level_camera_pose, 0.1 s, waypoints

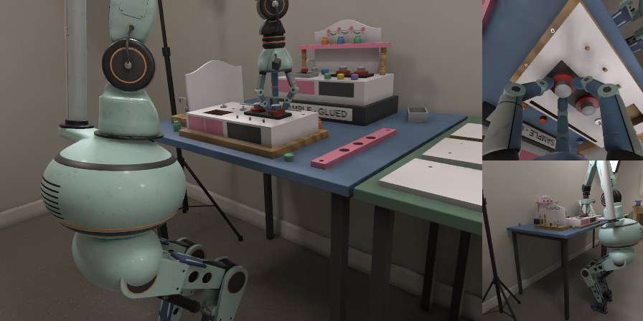R 84 191 1007, 1 100 0, -85 1 53, 33, tips 0 -25 146, 21 13 146, -21 12 146. Base. Camera 1060, -2 32 95, 100 7 0
R521548502501600500415501553033t500500500i500500500m500500500 B500500500

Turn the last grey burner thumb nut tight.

R521548502501600500401500513033i499499500m501499500
